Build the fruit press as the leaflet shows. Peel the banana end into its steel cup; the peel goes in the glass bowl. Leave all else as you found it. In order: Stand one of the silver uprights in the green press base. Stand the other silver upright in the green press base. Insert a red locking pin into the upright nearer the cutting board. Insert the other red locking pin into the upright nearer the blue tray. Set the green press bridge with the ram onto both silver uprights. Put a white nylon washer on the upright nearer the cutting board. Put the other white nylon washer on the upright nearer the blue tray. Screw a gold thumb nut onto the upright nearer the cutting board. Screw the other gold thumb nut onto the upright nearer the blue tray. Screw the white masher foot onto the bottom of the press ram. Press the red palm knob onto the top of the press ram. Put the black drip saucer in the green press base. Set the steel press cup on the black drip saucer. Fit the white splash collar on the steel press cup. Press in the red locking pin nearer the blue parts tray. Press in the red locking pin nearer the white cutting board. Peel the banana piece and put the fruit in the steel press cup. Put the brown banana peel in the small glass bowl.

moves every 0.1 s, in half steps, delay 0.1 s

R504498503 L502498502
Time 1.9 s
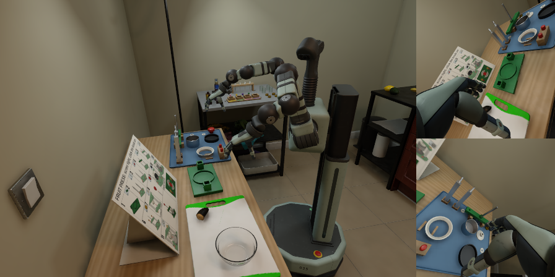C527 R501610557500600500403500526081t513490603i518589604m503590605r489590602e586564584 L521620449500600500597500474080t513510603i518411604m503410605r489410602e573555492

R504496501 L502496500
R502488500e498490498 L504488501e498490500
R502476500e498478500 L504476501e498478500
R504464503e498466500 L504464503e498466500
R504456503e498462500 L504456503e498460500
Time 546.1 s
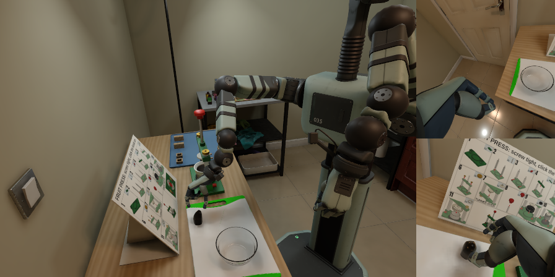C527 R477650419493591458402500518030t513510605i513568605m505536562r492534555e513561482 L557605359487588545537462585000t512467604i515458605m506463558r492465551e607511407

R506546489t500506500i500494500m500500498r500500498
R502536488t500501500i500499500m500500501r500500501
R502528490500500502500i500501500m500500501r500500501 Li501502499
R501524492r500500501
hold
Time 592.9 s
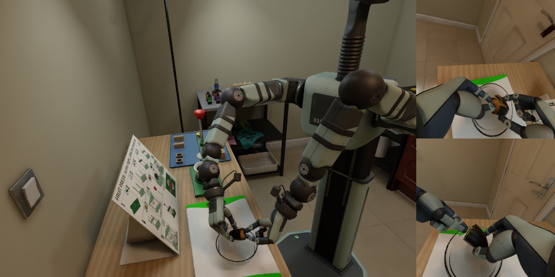C527 R507645380553582477459501409014t511522605i512558606m506537553r492537547e518568468 L519643377411538526495436577000t513468604i514453605m505464562r492466555e585543388

hold
hold
L504498501498500500500
hold
hold
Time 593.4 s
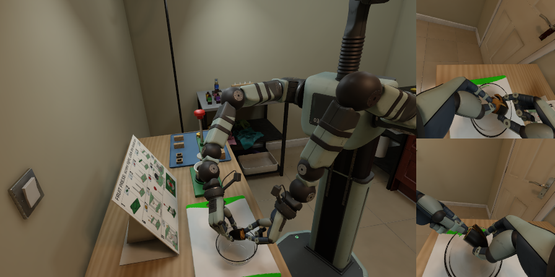C527 R507645380553582477459501409014t511522605i512558606m506537553r492537547e518568468 L519643377411538525495437577000t513468604i514453605m505464562r492466555e584543388

hold
L500500500
L498500502
hold
L500500502
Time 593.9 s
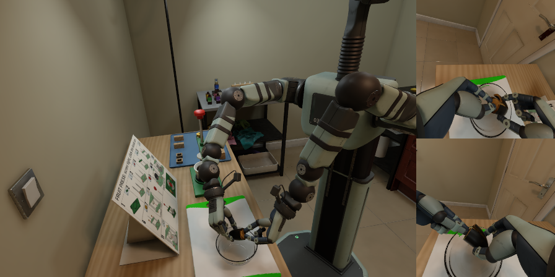C527 R507645380553582477459501409014t511522605i512558606m506537553r492537547e518568468 L518644377411538525495437577000t513468604i514453605m505464562r492466555e584543389

L498500502
L498500502
L500500502
hold
hold
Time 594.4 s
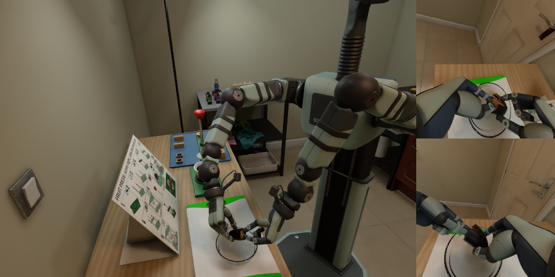C527 R507645380553582477459501409014t511522605i512558606m506537553r492537547e518568468 L518644377411538525495437577000t513468604i514453605m505464562r492466555e583544389

Li499500500
hold
hold
Li500501500
Lt500503500i499497500
